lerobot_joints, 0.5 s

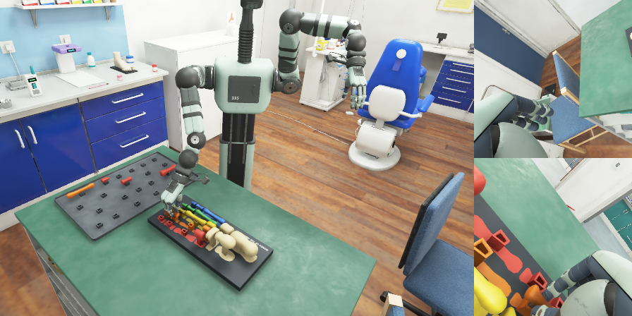R joints 111 3 11 79 33 1 28, 621 -264 56, 2 1 -100, 77 -64 1, 1, tips 13 30 104, 13 48 106, 6 38 53, -8 36 47. L joints 158 -16 -69 106 -70 -25 1, 436 353 428, 0 0 -100, -100 0 0, 81, tips 13 10 103, 18 -89 104, 3 -89 105, -11 -90 102. Torso joints 829. Base. Camera 1403 -106 796, -84 6 -54, 4 100 5
{"right_j1.pos": 110.8, "right_j2.pos": 3.3, "right_j3.pos": 11.5, "right_j4.pos": 78.8, "right_j5.pos": 32.8, "right_j6.pos": 1.4, "right_j7.pos": 28.3, "right_grip.pos": 1, "right_thumb_x.pos": 12.7, "right_thumb_y.pos": 29.5, "right_thumb_z.pos": 104.3, "right_index_x.pos": 13.3, "right_index_y.pos": 48.0, "right_index_z.pos": 105.6, "right_middle_x.pos": 5.5, "right_middle_y.pos": 37.6, "right_middle_z.pos": 52.9, "right_ring_x.pos": -8.5, "right_ring_y.pos": 36.1, "right_ring_z.pos": 47.1, "left_j1.pos": 157.8, "left_j2.pos": -15.9, "left_j3.pos": -69.3, "left_j4.pos": 106.3, "left_j5.pos": -70.5, "left_j6.pos": -25.1, "left_j7.pos": 0.7, "left_grip.pos": 100, "left_thumb_x.pos": 12.6, "left_thumb_y.pos": 10.3, "left_thumb_z.pos": 103.3, "left_index_x.pos": 17.7, "left_index_y.pos": -89.0, "left_index_z.pos": 104.3, "left_middle_x.pos": 3.4, "left_middle_y.pos": -89.5, "left_middle_z.pos": 105.3, "left_ring_x.pos": -10.5, "left_ring_y.pos": -90.1, "left_ring_z.pos": 102.1, "t1.pos": 829.2, "forward.pos": 0.0, "left.pos": 0.0, "turn_left.pos": 0.0}

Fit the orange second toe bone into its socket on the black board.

{"right_j1.pos": 109.9, "right_j2.pos": 3.2, "right_j3.pos": 11.4, "right_j4.pos": 78.2, "right_j5.pos": 32.6, "right_j6.pos": 1.8, "right_j7.pos": 28.4, "right_grip.pos": 0, "right_thumb_x.pos": 13.4, "right_thumb_y.pos": 38.6, "right_thumb_z.pos": 101.3, "right_index_x.pos": 15.0, "right_index_y.pos": 38.0, "right_index_z.pos": 102.2, "right_middle_x.pos": 5.5, "right_middle_y.pos": 37.7, "right_middle_z.pos": 52.9, "right_ring_x.pos": -8.4, "right_ring_y.pos": 35.3, "right_ring_z.pos": 47.6, "left_j1.pos": 157.8, "left_j2.pos": -15.9, "left_j3.pos": -69.3, "left_j4.pos": 106.3, "left_j5.pos": -70.5, "left_j6.pos": -25.1, "left_j7.pos": 0.7, "left_grip.pos": 100, "left_thumb_x.pos": 12.6, "left_thumb_y.pos": 10.3, "left_thumb_z.pos": 103.3, "left_index_x.pos": 17.7, "left_index_y.pos": -89.0, "left_index_z.pos": 104.3, "left_middle_x.pos": 3.4, "left_middle_y.pos": -89.5, "left_middle_z.pos": 105.3, "left_ring_x.pos": -10.5, "left_ring_y.pos": -90.1, "left_ring_z.pos": 102.1, "t1.pos": 829.2, "forward.pos": -0.1, "left.pos": 0.0, "turn_left.pos": 0.0}
